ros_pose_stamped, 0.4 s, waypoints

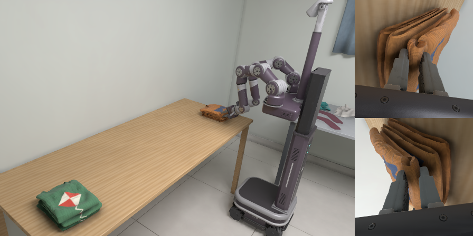R 456 -47 71, 81 28 -52, -54 0 -84, 21. L 457 69 69, 81 -23 -53, 55 0 84, 20. Base. Camera -425 1963 920, 53 -75 -41, -80 -60 7
right_pose: {position: {x: 0.4563, y: -0.0466, z: 0.0706}, orientation: {x: -0.664, y: 0.566, z: -0.246, w: 0.422}}
right_gripper: {position: 0.0208}
left_pose: {position: {x: 0.4574, y: 0.0693, z: 0.0688}, orientation: {x: 0.656, y: 0.580, z: 0.262, w: 0.406}}
left_gripper: {position: 0.0202}
base: {forward: 0.0000, left: 0.0000, turn_left: 0.000}

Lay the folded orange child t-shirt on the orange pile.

right_pose: {position: {x: 0.4610, y: -0.0461, z: 0.0783}, orientation: {x: -0.664, y: 0.566, z: -0.246, w: 0.422}}
right_gripper: {position: 0.0338}
left_pose: {position: {x: 0.4618, y: 0.0692, z: 0.0764}, orientation: {x: 0.655, y: 0.580, z: 0.262, w: 0.407}}
left_gripper: {position: 0.0342}
